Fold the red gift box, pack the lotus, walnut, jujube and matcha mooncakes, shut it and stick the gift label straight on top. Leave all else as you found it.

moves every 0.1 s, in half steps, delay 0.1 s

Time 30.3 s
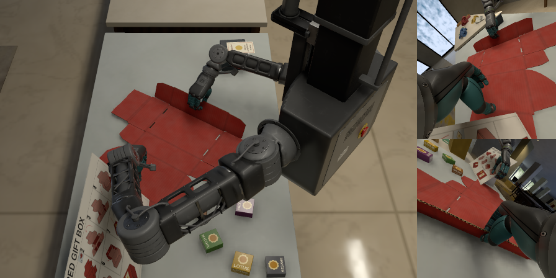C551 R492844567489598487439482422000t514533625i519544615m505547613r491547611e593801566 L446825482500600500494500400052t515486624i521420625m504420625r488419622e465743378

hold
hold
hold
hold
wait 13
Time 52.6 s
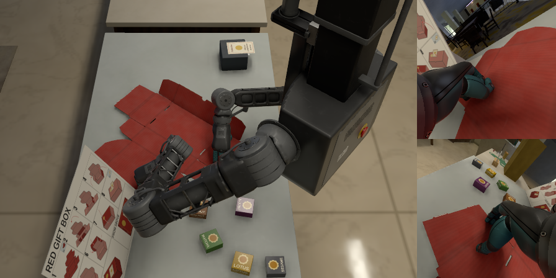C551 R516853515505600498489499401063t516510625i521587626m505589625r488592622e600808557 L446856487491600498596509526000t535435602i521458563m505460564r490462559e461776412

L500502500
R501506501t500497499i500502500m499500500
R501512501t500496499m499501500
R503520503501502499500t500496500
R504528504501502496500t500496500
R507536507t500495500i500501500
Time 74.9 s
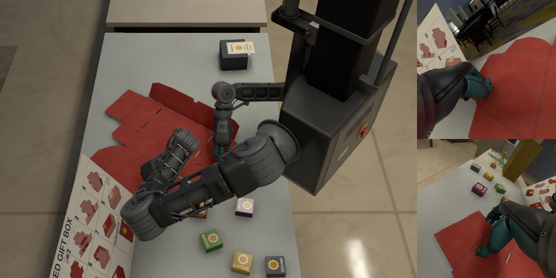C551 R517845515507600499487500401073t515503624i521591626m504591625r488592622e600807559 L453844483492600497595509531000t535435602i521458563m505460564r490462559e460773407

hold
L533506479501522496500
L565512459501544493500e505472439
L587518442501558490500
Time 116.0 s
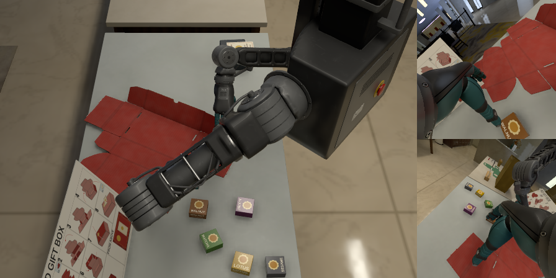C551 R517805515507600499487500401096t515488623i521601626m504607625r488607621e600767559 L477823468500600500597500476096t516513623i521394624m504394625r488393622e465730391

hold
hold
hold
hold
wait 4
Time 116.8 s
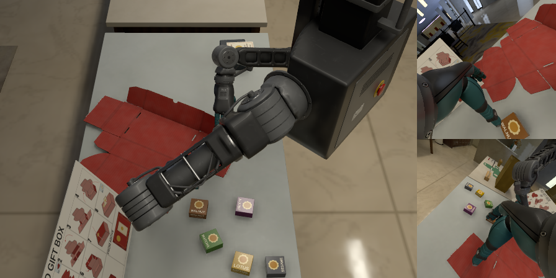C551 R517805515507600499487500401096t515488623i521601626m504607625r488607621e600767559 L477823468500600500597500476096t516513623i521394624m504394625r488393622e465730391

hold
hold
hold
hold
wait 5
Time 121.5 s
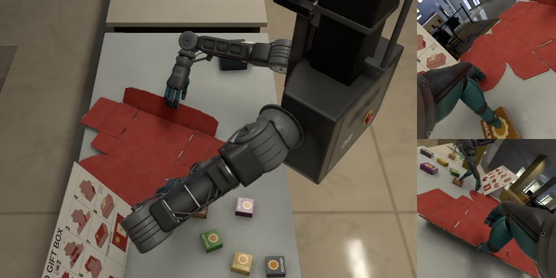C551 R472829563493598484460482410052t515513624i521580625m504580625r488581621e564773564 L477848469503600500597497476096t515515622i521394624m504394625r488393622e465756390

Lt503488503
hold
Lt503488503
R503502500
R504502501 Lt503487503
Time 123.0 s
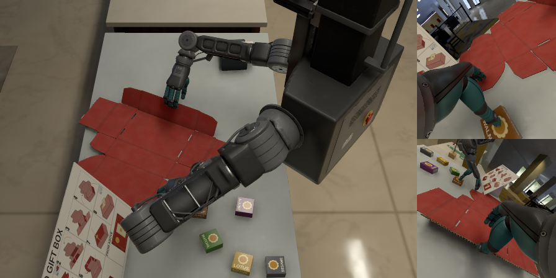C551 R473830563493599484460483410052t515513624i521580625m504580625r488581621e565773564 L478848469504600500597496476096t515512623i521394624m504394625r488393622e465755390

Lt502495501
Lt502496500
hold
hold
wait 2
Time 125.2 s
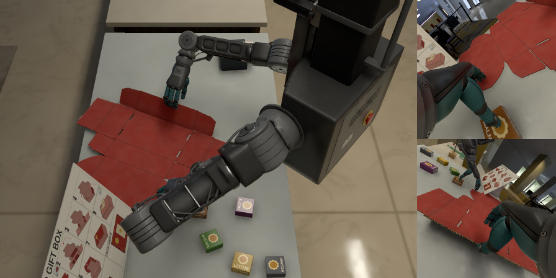C551 R473830563493599484460483410052t515513624i521580625m504580625r488581621e565773564 L477848469504600500597496476096t515514621i521394624m504394625r488393622e465755390

hold
hold
hold
Lt503495501
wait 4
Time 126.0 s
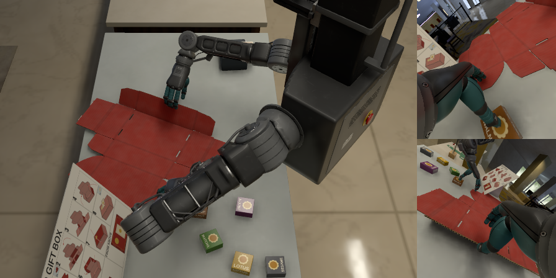C551 R473830563493599484460483410052t515513624i521580625m504580625r488581621e565773564 L477848469504600500597496476096t515514621i521394624m504394625r488393622e465755390

hold
hold
hold
hold
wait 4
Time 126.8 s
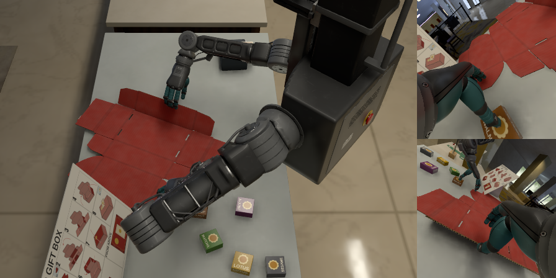C551 R473830563493599484460483410052t515513624i521580625m504580625r488581621e565773564 L477848469504600500597497476096t515514621i521394624m504394625r488393622e465755390

Lt503494501
hold
Lt503494502
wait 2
R501506496505498513500 L503496497
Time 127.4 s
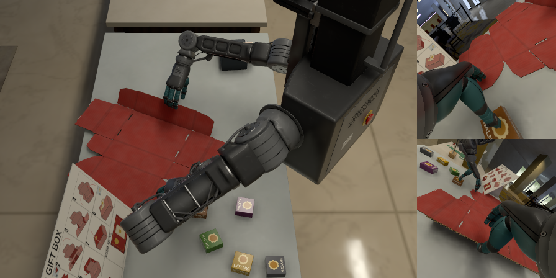C551 R472830564493599484460483410052t515513624i521580625m504580625r488581621e565773564 L477848469503600500597497476096t515515621i521394624m504394625r488393622e465755390

R500512492511496524500 L503480497t503492502
R500518489511496526500 L503464500t502495501
R495520490509496522500 L500454500t499501500
R497530494506498514500 L500454500t497504500
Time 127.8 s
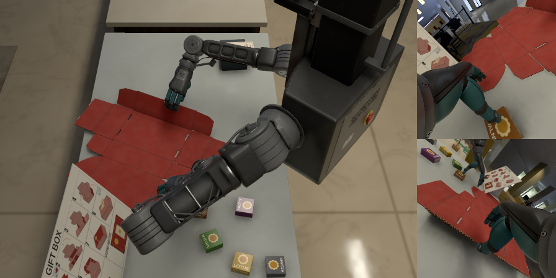C551 R472832562478597490465483408052t515513624i521580625m504580625r488581621e570778564 L478842469501600500597499476096t518508623i521394624m504394625r488393622e465754389

R500540497 L500460500t497504500
R501546499 L501476501
R499544499
R497536497 L500500500
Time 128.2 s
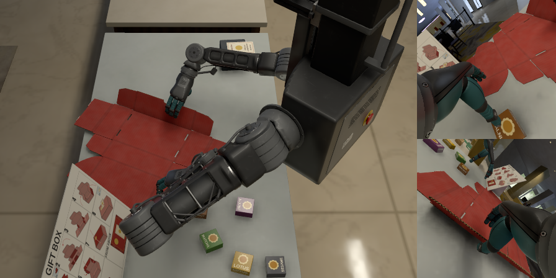C551 R471840561474596492466483407052t515513624i521580625m504580625r488581621e571781562 L477836469500600500597500476096t515512623i521394624m504394625r488393622e465751387

R496526493
R497514494
hold
hold
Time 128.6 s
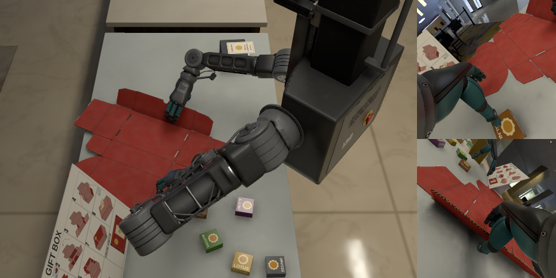C551 R471845560474596492466483407052t515513624i521580625m504580625r488581621e569780560 L477836468500600500597500476096t515512623i521394624m504394625r488393622e465751387

hold
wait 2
R497500500
L500498500
hold
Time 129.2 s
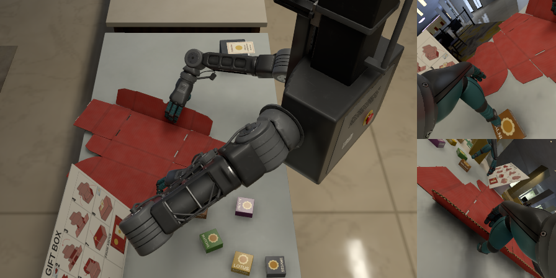C551 R471845560474596492466483407052t515513624i521580625m504580625r488581621e569780560 L478836468500600500597500476096t515512623i521394624m504394625r488393622e465751387

L500500500
hold
hold
Rt500512500i500490500m500490500r499490500
Rt499518501i502493501m499493502r497492502
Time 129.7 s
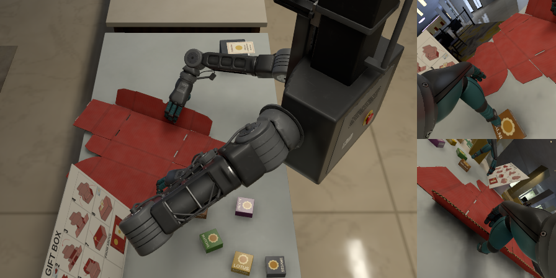C551 R470845560474596492466483407051t515513624i521580625m504580625r488581621e569780560 L477835468500600500597500476096t515512623i521394624m504394625r488393622e465751387

Rt499518501i501486498m499486496r499486497
Rt501519499i500486497m500486495r500486496
Rt502515498i499486496m501487495r501487496
Rt502511497i499487495m501487493r502487495
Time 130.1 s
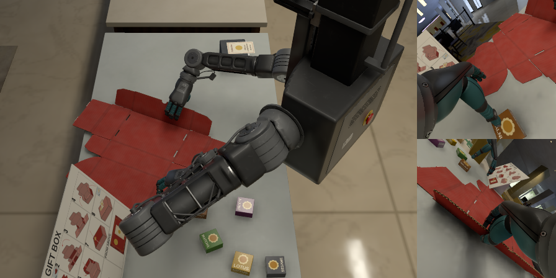C551 R471845560474596492466483407011t515536625i522562623m504562622r486563619e569780560 L478835469500600500597500476096t515512623i521394624m504394625r488393622e465751387

Rt502511496i499487494m501488493r502488494
Rt502513495i499487494m500489493r502488493
Rt502516494i499488493m500489492r501489493
Rt502519493i499488493m501489492r501489492
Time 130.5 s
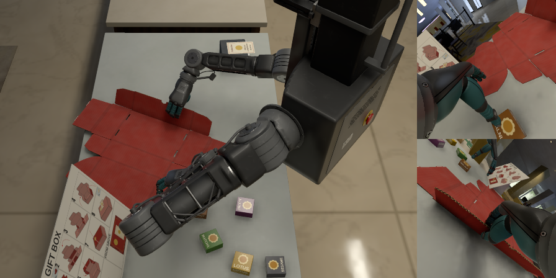C551 R470845560474596492466483407000t516540624i521552620m504552617r489549613e568780560 L478835468500600500597500476096t515512623i521394624m504394625r488393622e465751387

Rt502522491i500488493m500489492r502490492
Rt502526489i500488493m500490492r502490492
Rt501528487r501490492
Rt498530487i496488492r501491492
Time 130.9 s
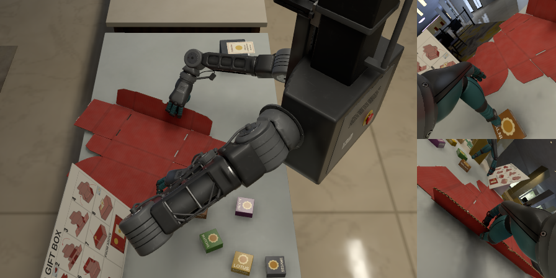C551 R470845560474596492466483407000t517537625i523549618m504548613r489545609e568780560 L477835468500600500597500476096t515512623i521394624m504394625r488393622e465751387

R501500501
hold
R500500503
hold
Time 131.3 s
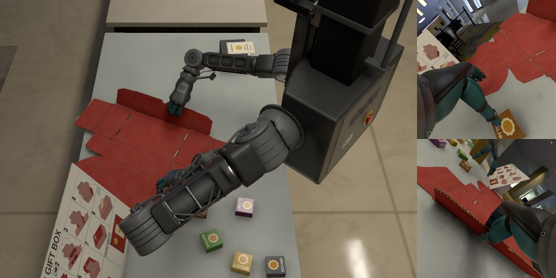C551 R471845560474596492467483407000t516537625i520548617m504548613r489545608e569780560 L478836468500600500597500476096t515512623i521394624m504394625r488393622e465751387

hold
hold
hold
hold
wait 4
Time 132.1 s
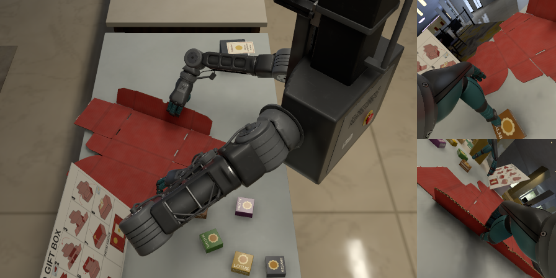C551 R471845561474596492467483407000t516537625i520548617m504548613r489545608e568780560 L478836468500600500597500476096t515512623i521394624m504394625r488393622e465751387

hold
hold
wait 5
R516500509499504499500
R532500521500506500500
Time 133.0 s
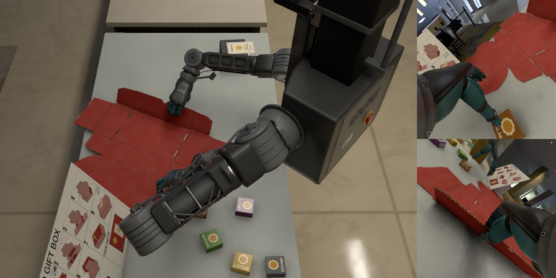C551 R471845561474596492467483407000t516537625i519548617m504548613r489545608e568780560 L477835468500600500597500476096t515512623i521394624m504394625r488393622e465751387

R544500530500508500500
R548500531500510500500
R548500531500510500500
R548500531500510500500
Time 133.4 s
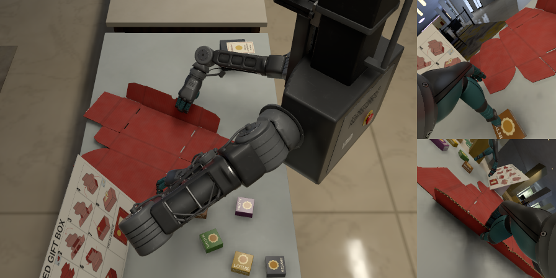C551 R479845565474596493463483409000t516537625i519548617m504548613r489545608e578784562 L478835468500600500597500476096t515512623i521394624m504394625r488393622e465751387

R544500530501508499500
R538500527501506499500
R522500518
R507500507500504500500
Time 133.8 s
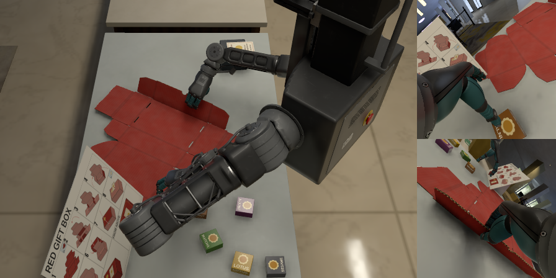C551 R488845571474596494459483411000t516537625i519548617m504548613r489545608e588787565 L478835468500600500597500476096t515512623i521394624m504394625r488393622e465751387

hold
R500500500
hold
hold
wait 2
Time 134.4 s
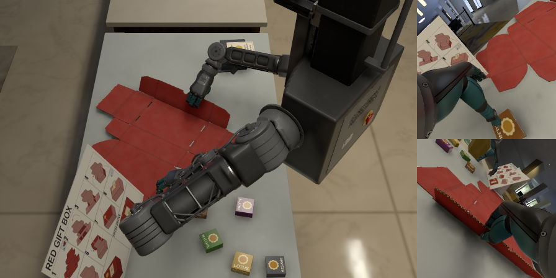C551 R489845572473596494458483411000t516537625i519548617m504548612r489545608e590788565 L478836468500600500597500476096t515512623i521394624m504394625r488393622e465751387

hold
hold
hold
hold
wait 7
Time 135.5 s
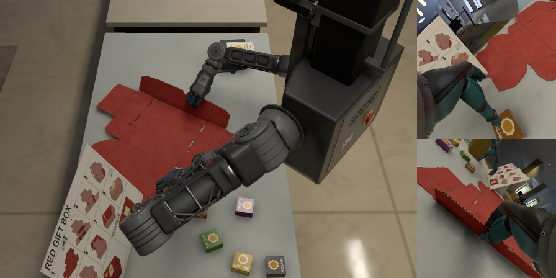C551 R489845572473596494458483411000t516537625i519548617m504548612r489544608e590788565 L478836468500600500597500476096t515512623i521394624m504394625r488393622e465751387

hold
hold
hold
hold
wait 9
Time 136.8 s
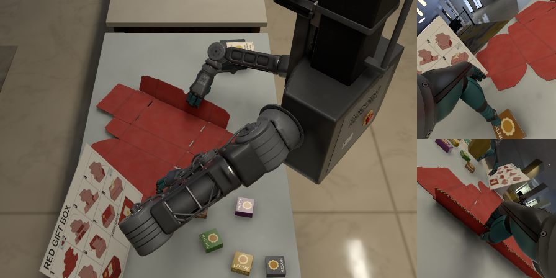C551 R489845572473596494458483411000t516537625i519548617m504548612r489544608e590788565 L478836468500600500597500476096t515512623i521394624m504394625r488393622e465751387

hold
hold
hold
hold
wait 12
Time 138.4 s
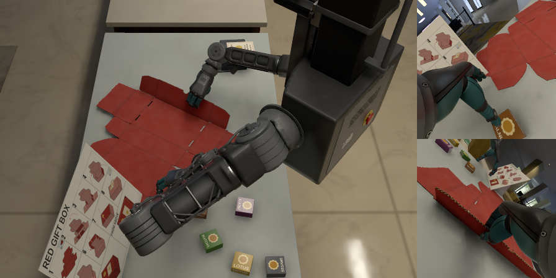C551 R489845572473596494458483411000t516537625i519548616m504547612r489544608e590788565 L478836468500600500597500476096t515512623i521394624m504394625r488393622e465751387

hold
hold
hold
hold
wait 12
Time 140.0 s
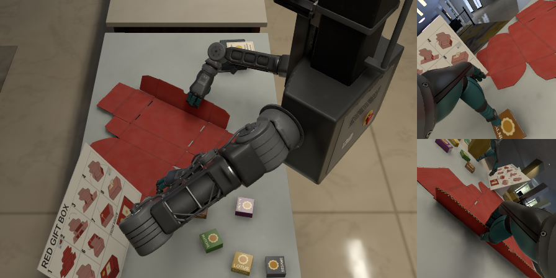C551 R489845572473596494458483411000t516537625i519548616m504547612r489544607e590788565 L478836468500600500597500476096t515512623i521394624m504394625r488393622e465751387

hold
hold
hold
hold
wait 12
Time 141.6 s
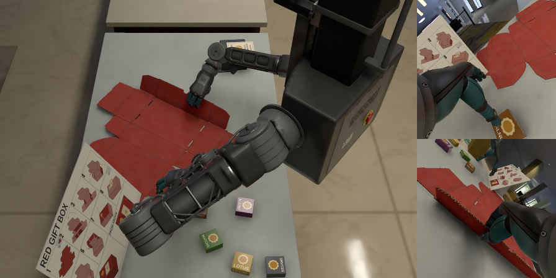C551 R489845572473596494458483411000t516537625i519548616m504547612r489544607e590788565 L478836468500600500597500476096t515512623i521394624m504394625r488393622e465751387

Rt500512496i501515508m500516513r498520514
Rt502525490i501509506m500513512r498519514
Rt504534483i501499502m500506507r499512510
Rt503526487i500487495m501493497r500501501
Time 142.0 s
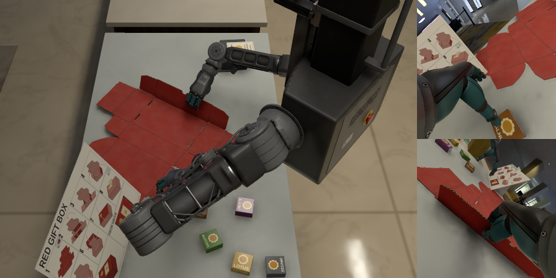C551 R489845572473596495457483411000t516546622i520560623m504560623r488560620e590788565 L478836469500600500597500476096t515512623i521394624m504394625r488393622e465751387

Rt503522489i499484494m501489495
Ri499484493m500489494r500498500
Rm500489494
Ri500484494m500489494
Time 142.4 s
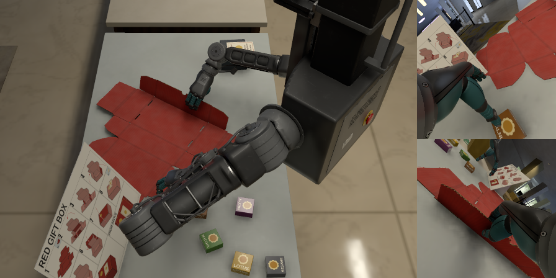C551 R489845572473596494457483411000t516546622i520559623m505558623r488559620e590788565 L477836468500600500597500476096t515512623i521394624m504394625r488393622e465751387

Rt503522489m501489494r500498500
hold
Ri500483492m501487492r500500501
hold
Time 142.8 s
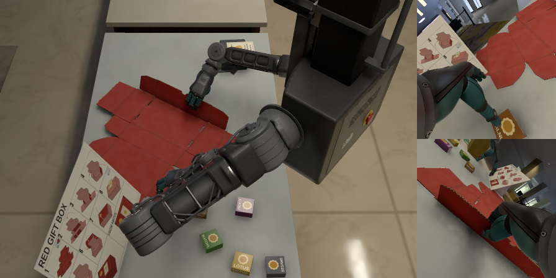C551 R489845572474596494457483411000t516546623i520558623m505557622r488557621e590788565 L478836468500600500597500476096t515512623i521394624m504394625r488393622e465751387

Rt503522490i501484493r500497499
hold
Rr500499499
Rt503524489i499484492m499486491r500502501
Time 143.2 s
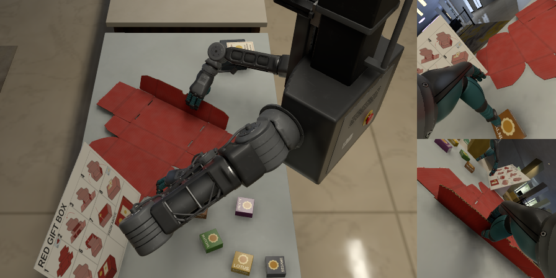C551 R489845572474596494457483411000t516544624i521557623m506556621r488555620e590788565 L477836468500600500597500476096t515512623i521394624m504394625r488393622e465751387

hold
Ri499485493m499487492r500498499
hold
hold
Rt503525488i500484493r500501501
